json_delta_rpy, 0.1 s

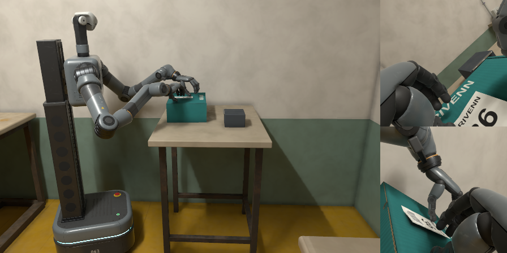R 543 -68 941, 45 46 -77, 52 56 64, 25, tips 17 27 123, 25 69 125, 6 69 124, -15 69 121. L 655 22 941, 36 -27 -89, -71 54 -45, 28, tips 15 -25 123, 26 -69 124, 6 -69 124, -15 -70 121. Base. Camera 210 -1752 1318, 22 92 -31, 97 -24 -1

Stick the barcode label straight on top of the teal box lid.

{"right": {"grip": 0.35}, "left": {"position": {"x": -4.2, "y": 0.9, "z": 0.1}, "rotation": {"roll": 0.0, "pitch": 0.0, "yaw": 0.4}, "grip": 0.45, "thumb": {"thumb_x": 1.0, "thumb_y": 0.8, "thumb_z": -0.2}}}
